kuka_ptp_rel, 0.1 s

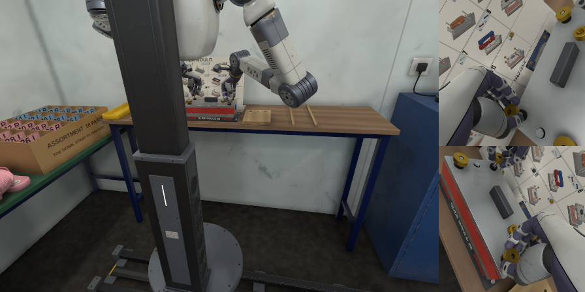R joints 4 32 -34 125 22 -70 11, 404 -104 930, 0 0 -100, 82 58 0, 18, tips 14 31 124, 21 63 125, 4 66 125, -13 60 122, -28 62 110. L joints 80 39 -120 114 17 -48 76, 490 94 940, 12 6 -99, -82 57 -7, 16, tips 15 -32 124, 21 -59 125, 3 -66 125, -12 -59 122, -27 -61 109. Torso joints 844. Base. Camera -680 -310 1234, 87 21 -45, 21 -98 -5

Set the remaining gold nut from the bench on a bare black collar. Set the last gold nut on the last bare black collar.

R: GRIP(3.4)
L: PTP_REL {A1 -0.28, A2 -0.08, A3 0.05, A4 -0.23, A5 -0.23, A6 0.08, A7 0.06}
L: GRIP(0.5)
